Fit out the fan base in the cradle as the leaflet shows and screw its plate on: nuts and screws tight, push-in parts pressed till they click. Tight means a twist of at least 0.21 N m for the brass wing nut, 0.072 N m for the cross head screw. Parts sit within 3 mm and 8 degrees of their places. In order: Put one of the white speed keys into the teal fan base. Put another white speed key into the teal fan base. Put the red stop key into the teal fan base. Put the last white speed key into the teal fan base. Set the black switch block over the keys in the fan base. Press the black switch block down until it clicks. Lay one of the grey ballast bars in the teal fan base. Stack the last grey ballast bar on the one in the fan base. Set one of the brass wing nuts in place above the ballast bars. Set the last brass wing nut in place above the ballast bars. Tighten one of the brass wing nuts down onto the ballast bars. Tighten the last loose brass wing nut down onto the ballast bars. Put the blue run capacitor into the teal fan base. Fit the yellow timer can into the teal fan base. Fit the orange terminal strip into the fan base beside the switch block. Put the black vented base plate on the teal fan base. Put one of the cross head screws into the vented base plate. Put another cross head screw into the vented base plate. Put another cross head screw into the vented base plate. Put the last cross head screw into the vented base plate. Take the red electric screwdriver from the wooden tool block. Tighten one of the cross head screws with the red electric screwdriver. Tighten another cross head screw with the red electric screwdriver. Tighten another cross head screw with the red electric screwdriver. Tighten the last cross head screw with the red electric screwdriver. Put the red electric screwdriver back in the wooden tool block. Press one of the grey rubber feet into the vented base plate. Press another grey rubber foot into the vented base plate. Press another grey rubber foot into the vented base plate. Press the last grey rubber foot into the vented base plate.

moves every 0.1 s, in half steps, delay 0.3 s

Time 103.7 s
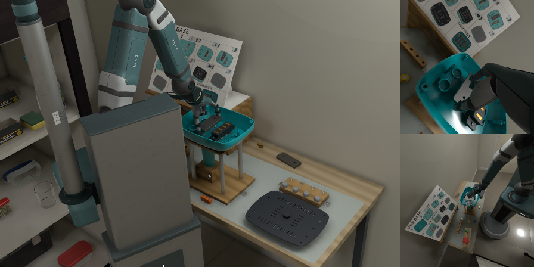C533 R487731624501600493556505583055t515514627i521542563m502626621e450597572

hold
hold
hold
R501496497
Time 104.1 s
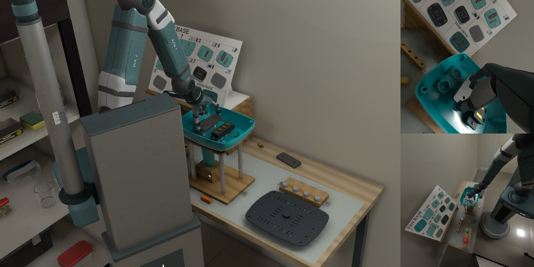C533 R487730624499600494558505581055t516514627i521542563m502626621e450596572

hold
hold
R500498500
hold
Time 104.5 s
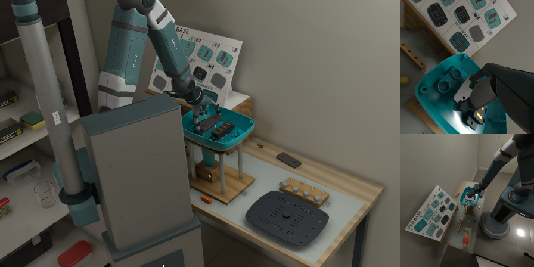C533 R487730624500600494558505581055t516514627i521542563m502626621e450596571

hold
R500500500502500499500
R500502500
R500502500
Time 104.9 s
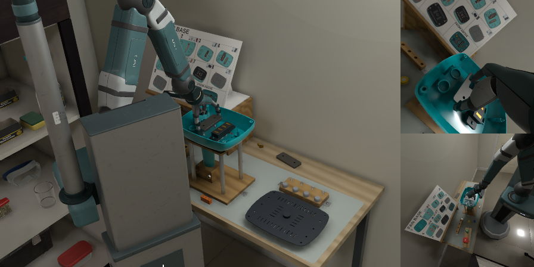C533 R487730624500600494558505581055t516514627i521542563m502626621e450596571

R500504500
R500504500
R500502500
R500502500
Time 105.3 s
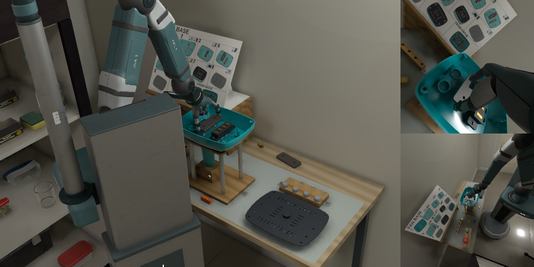C533 R487730624500600495558504581055t516514627i521542563m502626621e450597572

R502502499
R502502499
hold
R500500500
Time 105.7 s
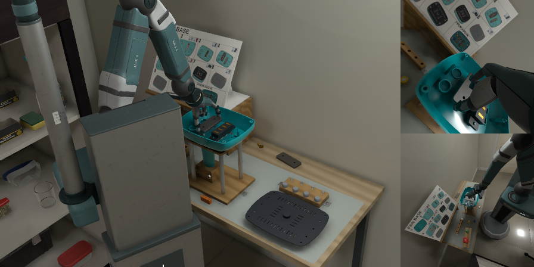C533 R487732624500600495558504581055t516514627i521542563m502626621e451597573

hold
hold
hold
R500506500
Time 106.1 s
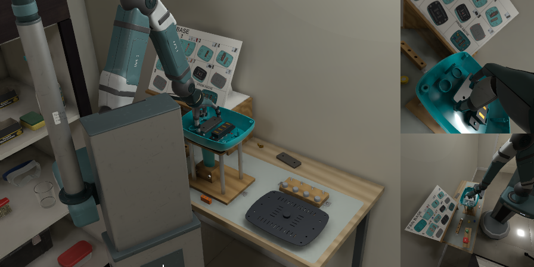C533 R487732624500600495558504581055t516514627i521542563m502626621e452597573

R500514500
R500520500
R500520500
R500516500
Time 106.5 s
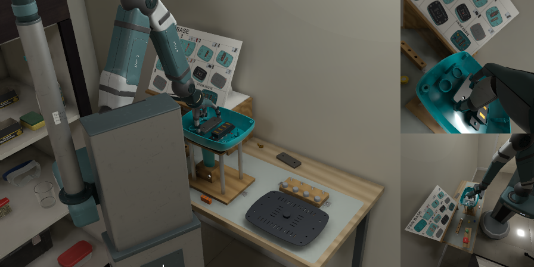C533 R487733624500600495558504581055t516514627i521542563m502626621e452598574

R500510500
hold
hold
Rt498499499m500504498
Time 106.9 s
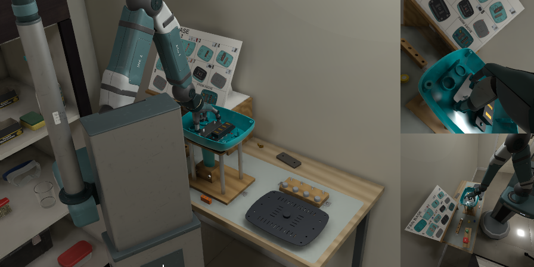C533 R487737624500600495558504581056t516514627i521542563m502626621e455600578

R502502499t496479496m500507497
Rt495478496m500509496
Rm500506497
Rt500494498m501499500
